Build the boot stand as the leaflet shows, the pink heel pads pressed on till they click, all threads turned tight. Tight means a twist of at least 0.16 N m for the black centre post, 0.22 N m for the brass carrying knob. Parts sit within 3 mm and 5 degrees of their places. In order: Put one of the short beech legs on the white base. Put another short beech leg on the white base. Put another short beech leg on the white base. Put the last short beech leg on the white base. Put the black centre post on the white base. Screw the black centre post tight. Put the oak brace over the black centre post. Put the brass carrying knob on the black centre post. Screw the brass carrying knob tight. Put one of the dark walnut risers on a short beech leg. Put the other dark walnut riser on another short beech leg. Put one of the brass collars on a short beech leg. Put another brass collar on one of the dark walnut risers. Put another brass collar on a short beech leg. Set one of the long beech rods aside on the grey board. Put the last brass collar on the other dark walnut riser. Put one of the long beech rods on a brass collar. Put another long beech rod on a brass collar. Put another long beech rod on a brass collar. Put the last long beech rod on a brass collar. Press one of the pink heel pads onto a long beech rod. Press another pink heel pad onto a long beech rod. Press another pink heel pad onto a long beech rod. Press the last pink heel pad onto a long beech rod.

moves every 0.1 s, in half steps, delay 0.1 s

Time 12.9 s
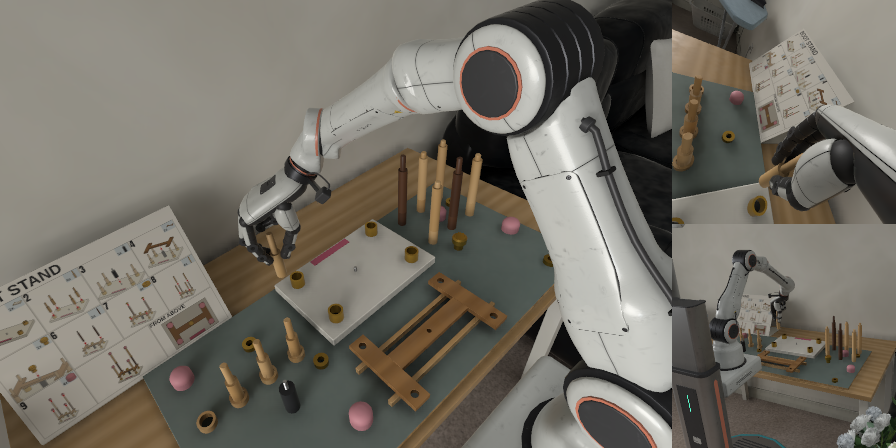C540 R457653413499600500400499492015t521548676i533583678m509586677r486560580l469559572e542538348

R518532517
R507524504
hold
hold
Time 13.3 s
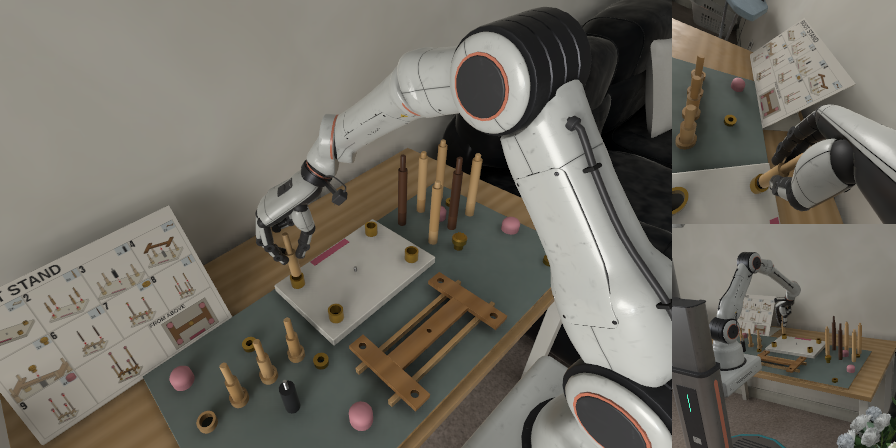C540 R461659416500600499400500492015t521548676i533583678m509586677r486560580l469559572e542540351

hold
hold
R497506501
R496512503
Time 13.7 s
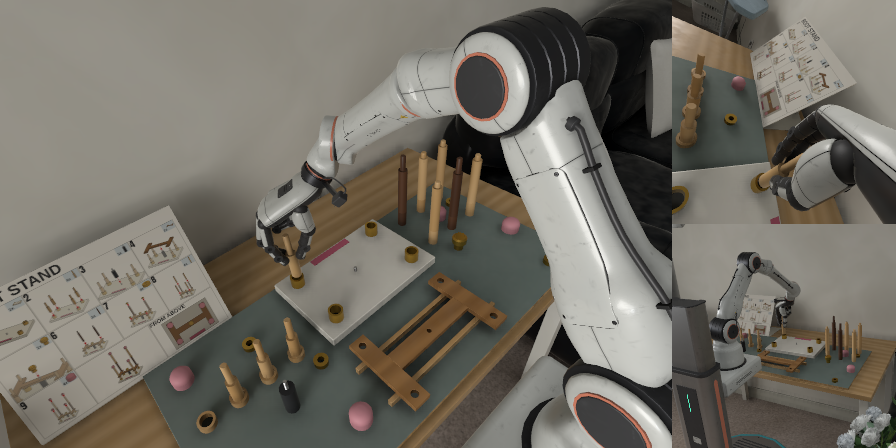C540 R461659416500600500400500492015t521548676i533583678m509586677r486560580l469559572e542540350

R497514501
R501512498
R506512497502500508500
R511514497504500514500
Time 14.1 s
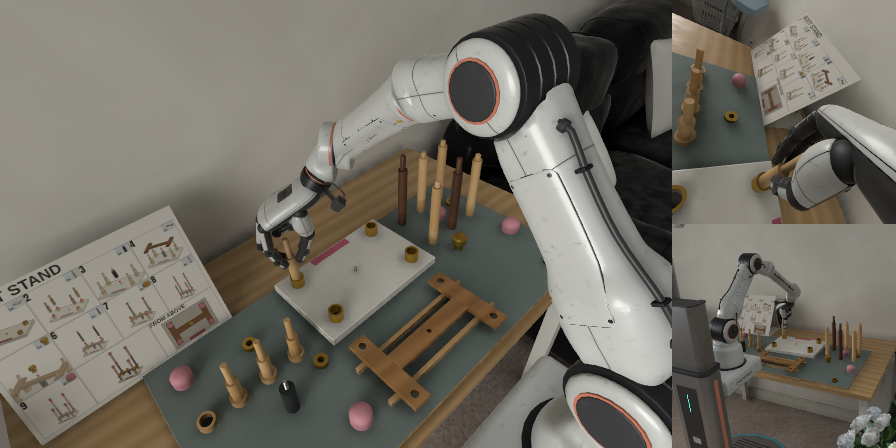C540 R460663417499600500400499492015t521548676i533583678m509586677r486560580l469559572e540541352

R511520497t502509498r500502499
R504524497
R501518498502500501500
hold
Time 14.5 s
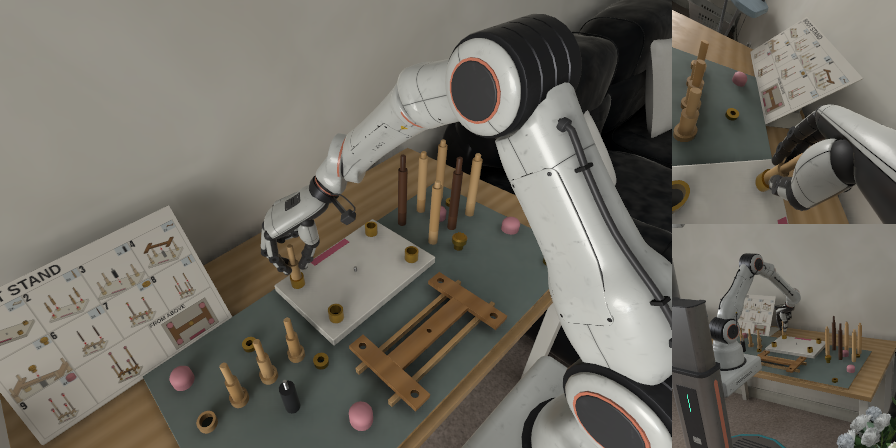C540 R461668416494600502401494492015t522548676i533583678m509586677r486561579l469559572e541542353

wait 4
R501500498
hold
hold
Rt500505499i500498499m500498499
R501500498500498500500t501500500i500499500m500499500
R501500498500496500500t500499500i500501500m500501500
